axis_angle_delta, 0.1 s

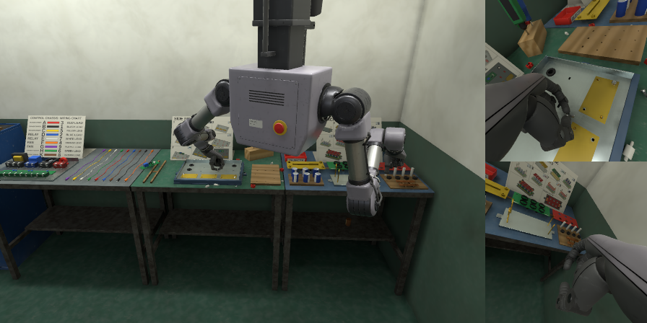R 461 -310 1007, 0 0 -100, 100 0 0, 11, tips 15 28 108, 22 65 109, 5 43 74, -11 40 66, -27 38 59. L 366 574 826, -21 -22 -95, -97 13 18, 0, tips 15 -37 108, 22 -55 109, 5 -44 69, -12 -41 61, -27 -38 55. Base. Camera -905 -463 1599, 76 51 -40, 56 -83 -1

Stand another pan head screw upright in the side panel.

right position: 0.0 0.0 0.0; rotation: -0.98 -0.01 -0.20 0.1; gripper: 1.1; thumb: 0.0 0.1 0.0; index: 0.0 0.0 0.0; middle: 0.0 0.1 0.0; ring: 0.0 0.0 0.0; little: 0.0 0.0 0.0
left position: -0.4 1.4 0.1; rotation: 0.60 0.04 0.80 9.5; thumb: 0.0 -0.2 -0.1; index: 0.0 0.2 -0.1; middle: 0.0 0.0 0.0; ring: 0.0 0.0 0.0; little: 0.0 0.0 0.0
base: 0.0 0.0 0.0
